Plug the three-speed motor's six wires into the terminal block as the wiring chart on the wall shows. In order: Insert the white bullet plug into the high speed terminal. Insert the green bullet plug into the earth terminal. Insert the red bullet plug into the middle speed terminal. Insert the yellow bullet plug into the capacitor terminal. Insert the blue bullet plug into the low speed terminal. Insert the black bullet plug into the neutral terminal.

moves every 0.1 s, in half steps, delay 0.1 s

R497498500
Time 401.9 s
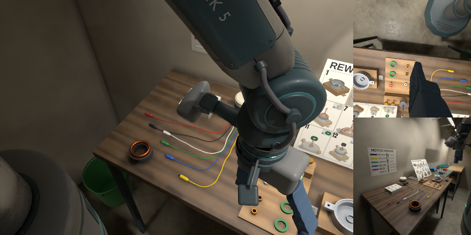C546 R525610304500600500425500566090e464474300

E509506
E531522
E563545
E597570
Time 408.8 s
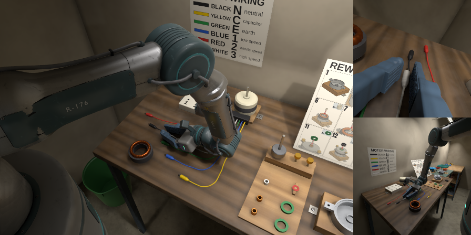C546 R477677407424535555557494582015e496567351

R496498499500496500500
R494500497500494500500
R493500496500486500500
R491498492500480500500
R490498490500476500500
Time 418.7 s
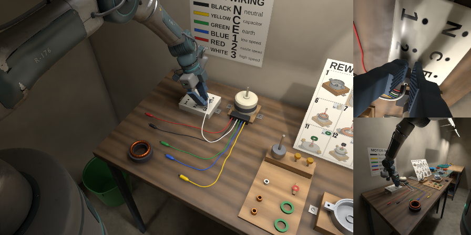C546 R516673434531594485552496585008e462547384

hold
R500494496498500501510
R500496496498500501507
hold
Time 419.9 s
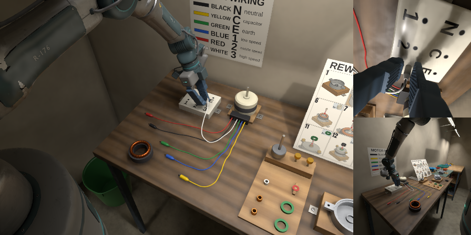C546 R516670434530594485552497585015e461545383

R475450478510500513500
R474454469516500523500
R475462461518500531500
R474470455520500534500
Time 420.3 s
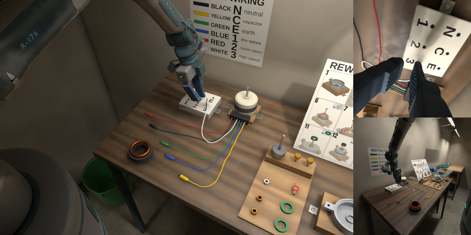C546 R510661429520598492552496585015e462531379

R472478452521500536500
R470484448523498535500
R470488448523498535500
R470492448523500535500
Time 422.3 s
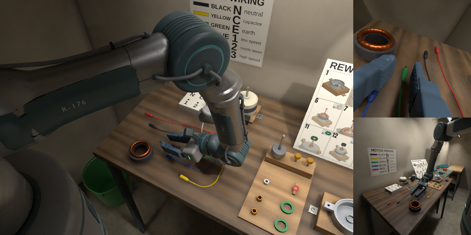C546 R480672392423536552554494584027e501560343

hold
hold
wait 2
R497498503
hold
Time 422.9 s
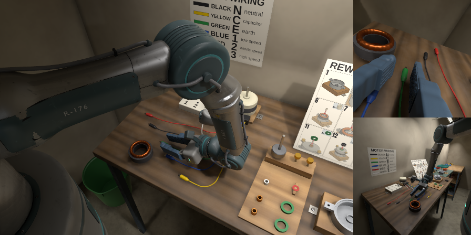C546 R480672392422534553554494584027e501562343

R497498503
hold
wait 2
R490506502500498500488
R484516504500496500500
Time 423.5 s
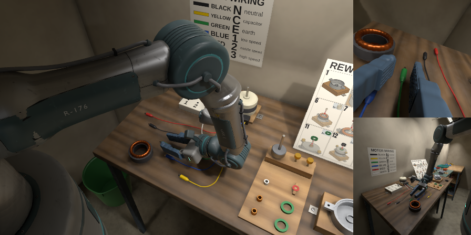C546 R480672393422534553554494584027e501562343

R479522507
R479522510
R483518508
R489512506
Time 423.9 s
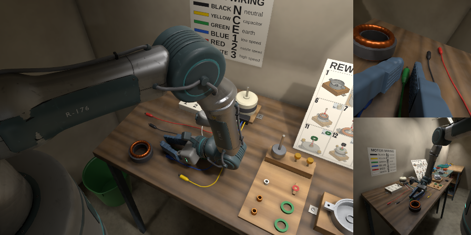C546 R476677395421534551553494585015e500567346

hold
hold
R497498500501500499484
hold
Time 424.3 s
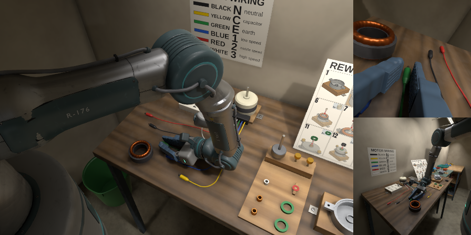C546 R476678395421534551553494585015e499567346

hold
hold
hold
hold
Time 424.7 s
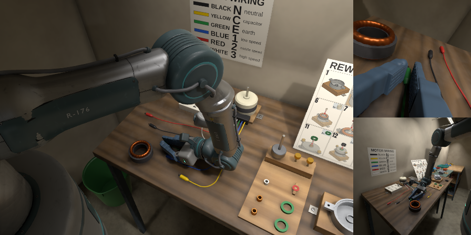C546 R476678395421534552553494585009e499567346

hold
hold
R497492500
R500484503499500499500
R504468510496500493500
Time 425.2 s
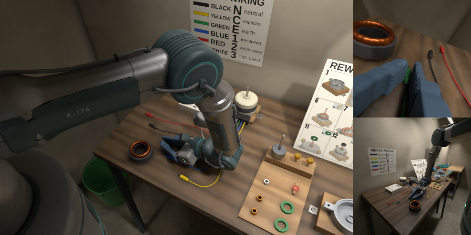C546 R476678395421534552553494585009e499566346

R512456517491500486500
R522448529487500476500
R532448540481502470500
R538452547478502465500
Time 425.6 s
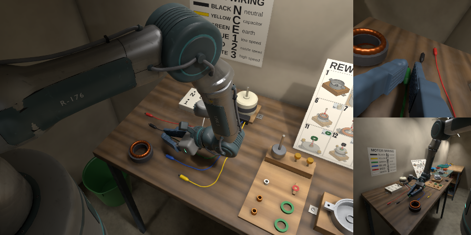C546 R478671399425544550553494585009e498554349

R541458551479502465500
R543464552480502465500
R543468551480504466500
R545472551479504464500
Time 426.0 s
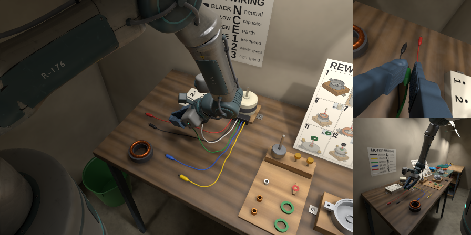C546 R487662409440568542552494585009e490535355

R545474552480502464500
R545478554479502465500
R545482555480502465500
R546484556480504465500
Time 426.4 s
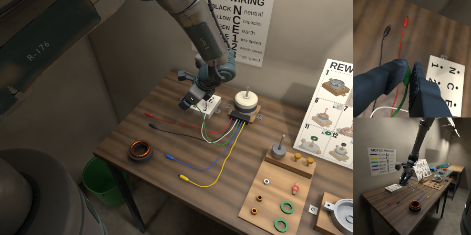C546 R498657421462588530552494585009e479525363

R548488555480504465500
R548492553480502463500
R550498551479502463500
R551504550479504464500
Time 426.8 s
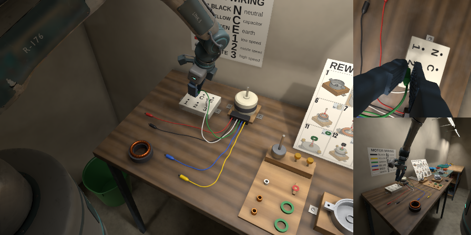C546 R507655432482597518552494585009e474526369

R551510546480504465500
R549520540481502465500
R544528530480502463500
R532534517480502463500
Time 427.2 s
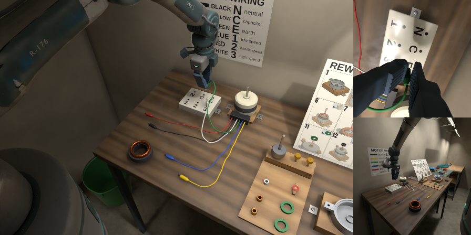C546 R518657442507600504552493585009e468536377

R522534506480502465500
R511526499484502472500
R503518494489502481500
hold
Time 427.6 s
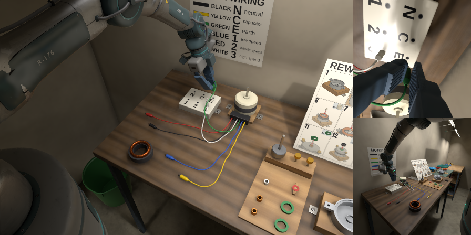C546 R523664446530595491552492585009e463549383

R500502493
hold
hold
hold
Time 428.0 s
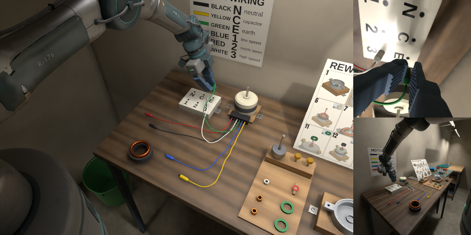C546 R523665445533594489552492585009e462551384

hold
R499498494
R499498491
hold
hold
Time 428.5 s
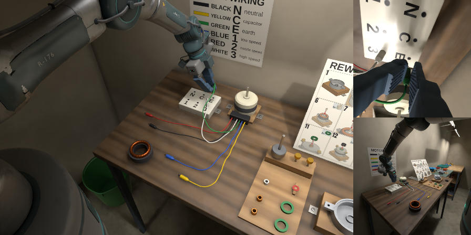C546 R523665444533594489552492585009e462551384

hold
R498498497498500501500
R499502498
R499508498501500502500
R499510498501500502500
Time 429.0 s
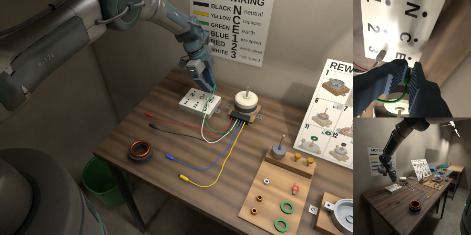C546 R523666444533594488552493585009e462552384

R499510498501500502500
R499510498
R499508498
R501508497
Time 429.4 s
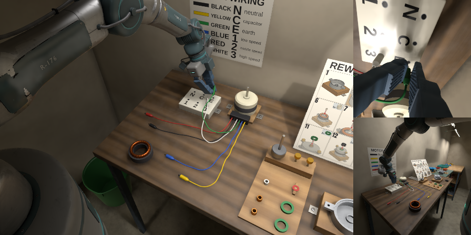C546 R523669445531594488552493585009e463555384

R500508496
R500508496
R498506497
R498508497
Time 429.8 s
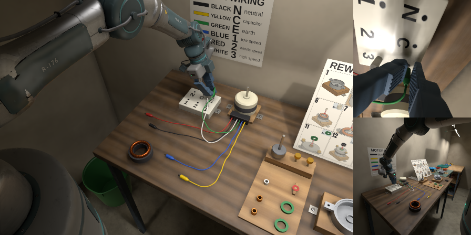C546 R523671445532594488552493585009e463557384

R498508497
R498510497501500502500
R497512495
R496514493
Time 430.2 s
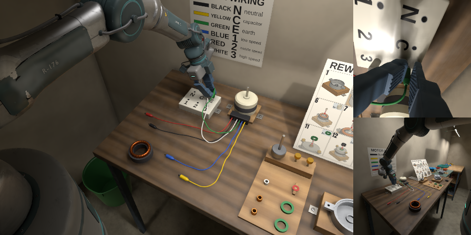C546 R523672445532594488552493585009e463558384

R496518493502500503500
R495520491
R495520491
R494522490
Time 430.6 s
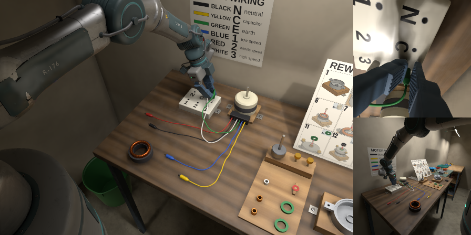C546 R523673445531595490552492585009e463559384

R494528490
R493532488
R493536488
R500500500500500500500
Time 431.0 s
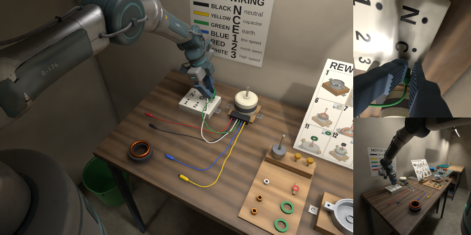C546 R523673445531594490552492585009e463560384

R498498497498500501500
hold
hold
hold
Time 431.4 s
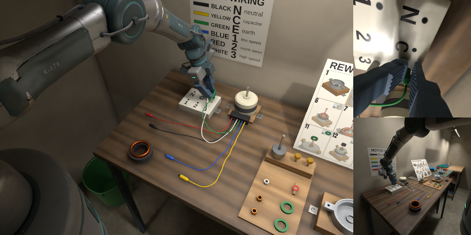C546 R523673445531595490552493585009e463559384

hold
R497496495498500501500
R497494495
hold
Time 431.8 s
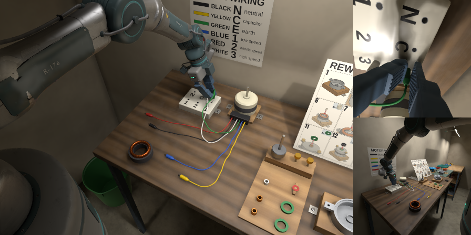C546 R523673445530595489552493585009e463559384

hold
R497494495500500500510
R497494495500500500506
hold
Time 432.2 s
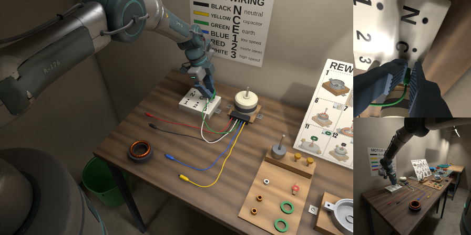C546 R523673445530595489552493585015e463558384

hold
hold
R501496497
hold
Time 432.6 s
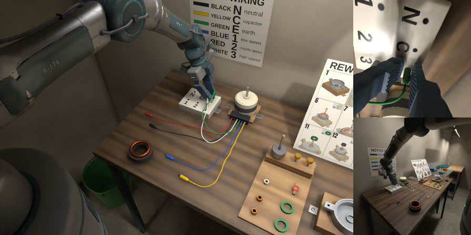C546 R523673445530595489552493585015e463558384

hold
R497494499
R496490500
R489480502
R483470503
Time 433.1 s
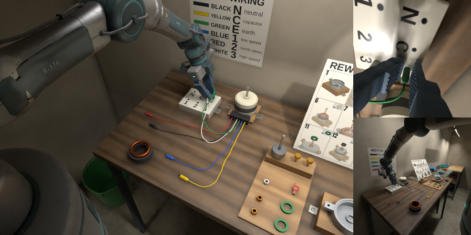C546 R523672445530595489552493585015e463558384

R472460504503500505500
R461456500506500510500
R456452495511500519500
R452456489518500527500
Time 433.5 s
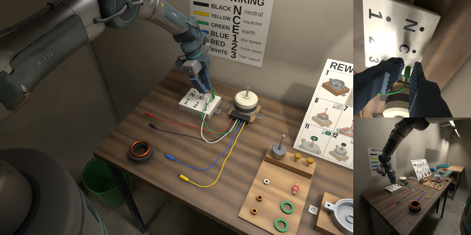C546 R518666446527596491552493585015e461549384

R452464484521498532500
R447472480520498535500
R446480477521498537500
R443484476522498536500
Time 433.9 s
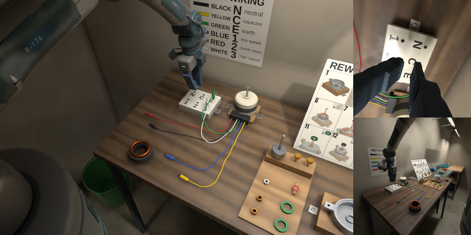C546 R506658443504600506553493585015e464530378

R444488473522498536500
R442492472521498534500
R444500471520498534500
R443504473521498536500
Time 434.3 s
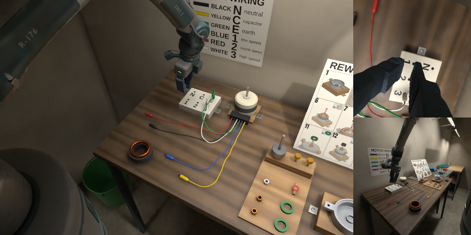C546 R496656439484597519553493584015e467525374

R444508472521498537500
R444510472522498536500
R443514474522498536513
R443518475522498534500
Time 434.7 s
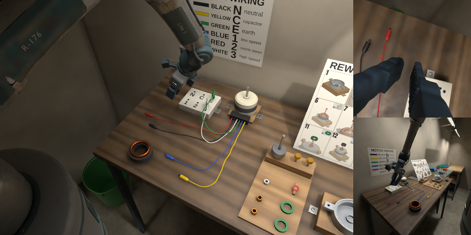C546 R483658433458584533554493584015e474528369

R443522478523498534500
R444526482521498535500
R448530485522498535500
R452534489522498535500
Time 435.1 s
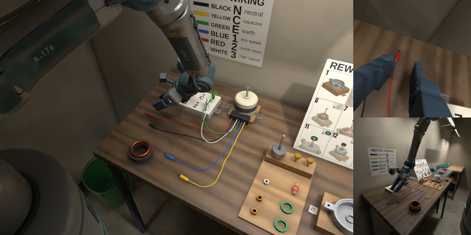C546 R473663429441569543554494584028e479536368

R458534494521498534500
R468530500521498534500
R479524503520498529500
R487516501513498520500
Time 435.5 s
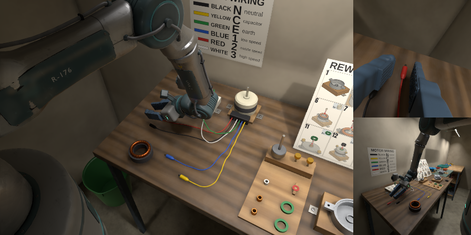C546 R464670429425542551554494584028e484560367

R492506501508500512500
hold
hold
hold
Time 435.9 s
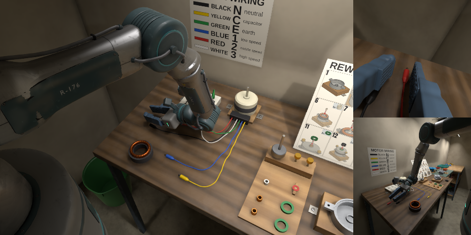C546 R463672429422533553554495584028e484565367

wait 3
R499498501
R497498503
hold
hold
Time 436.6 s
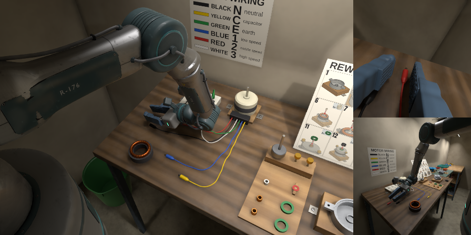C546 R463672430422534553555494584028e484565367

hold
R494506503500498497487
R490516507500496497500
R483524509
R483524509
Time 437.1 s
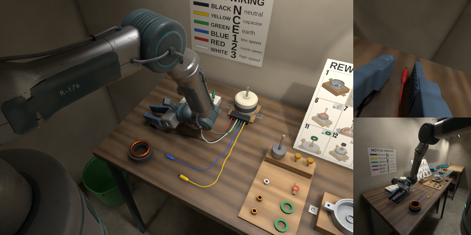C546 R462674430422534552553494584026e483567368

R485518507
R490510504
hold
R497500500
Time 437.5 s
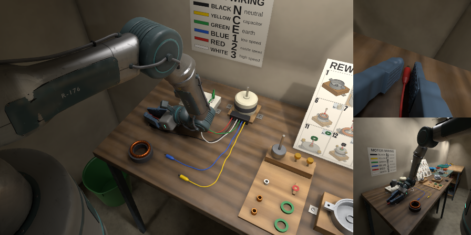C546 R459678432422534552553494585015e481571369

hold
hold
R499500499500500500485
hold
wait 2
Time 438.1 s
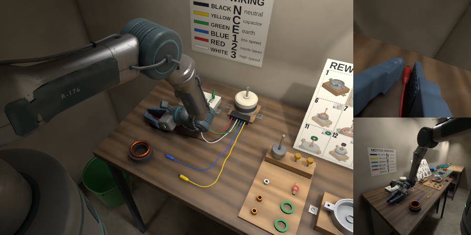C546 R459678432421534552553494585011e481571369

hold
hold
hold
hold
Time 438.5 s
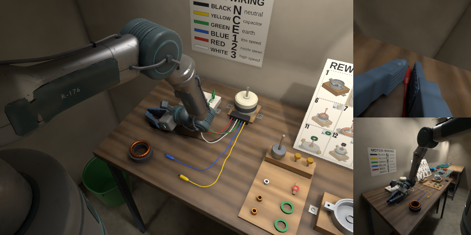C546 R459678432421534552553494585009e481571369

R499494499
R499486499
R503472500496500493500
R510460501491500486500
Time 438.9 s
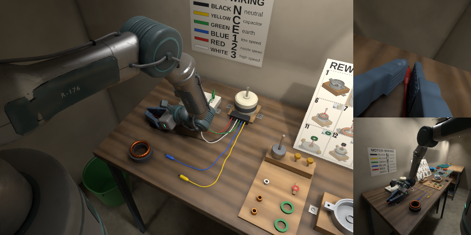C546 R459677432422535552553494585009e481570369

R521450504485502475500
R530448505482502469500
R539450507479502467500
R543456508479500465500
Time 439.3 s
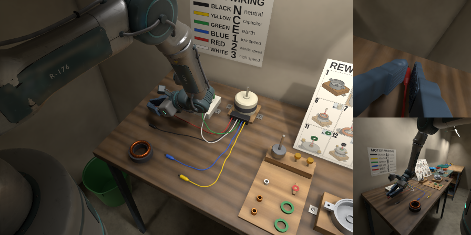C546 R465666434432556547553493584009e479546370

R546460508478502464500
R547464508478502465500
R549468508479502466500
R551472508479502464500
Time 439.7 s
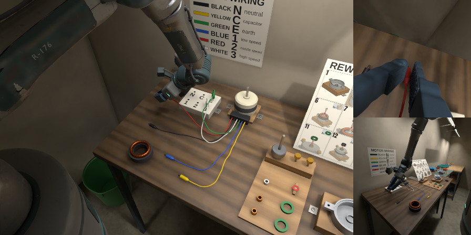C546 R474660435447575539553493585009e475534370

R553476507478502465500
R555480509478502466500
R553486507479502466500
R554488508479502464500
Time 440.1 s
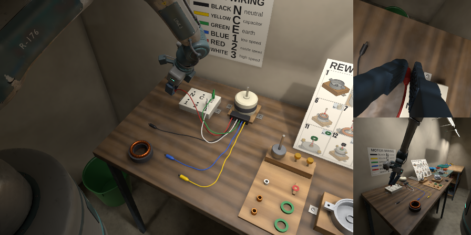C546 R485656437468591527552494585009e470525371

R552494506480502463500
R555498506479502463500
R554508504480504465500
R552516500480504465500
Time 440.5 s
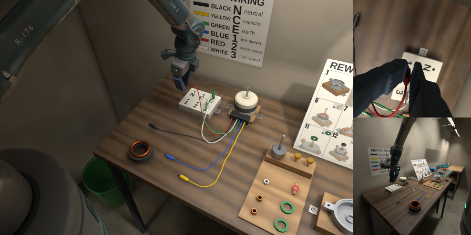C546 R498656439495599511552493585009e464525376

R544526497479502464500
R537530496478502464500
R527532495478502464500
R517528493479502466500
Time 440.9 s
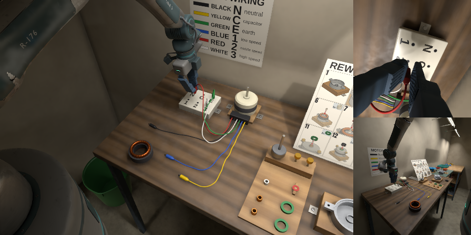C546 R506661440517599498552493585009e461530380

R506522494483502473500
R501514495489502481500
R501506495
R500500493498500497500
